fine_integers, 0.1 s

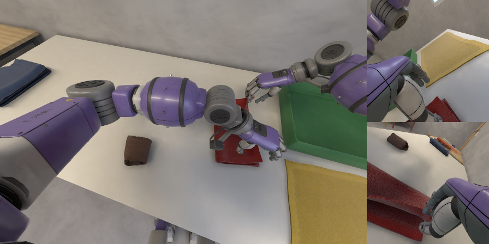R 535 -245 91, 2 14 -99, 11 98 14, 16, tips 15 31 124, 21 62 125, 4 63 126, -13 62 122. L 308 -204 96, -5 -25 -97, 19 95 -26, 70, tips 15 -4 124, 21 -89 125, 4 -89 125, -12 -90 122. Base. Head 5 58. Camera 160 6 483, 53 5 -85, 9 -100 0
53518,-24477,9070,1729,31167,2141,1599,1514,3126,12447,2086,6170,12513,411,6280,12569,-1281,6248,12160,30834,-20415,9596,-3008,-30790,4053,7042,1488,-385,12421,2095,-8936,12546,414,-8918,12535,-1233,-8987,12165,0,0,0,883,10119

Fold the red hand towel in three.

53405,-24531,9752,1927,31154,2127,1591,1486,3110,12434,2081,6244,12529,418,6171,12535,-1286,6267,12166,30730,-20562,9840,-3013,-30804,3886,7069,1571,-437,12496,2090,-8956,12545,420,-8899,12530,-1225,-8939,12157,-6,4,-1,893,10115
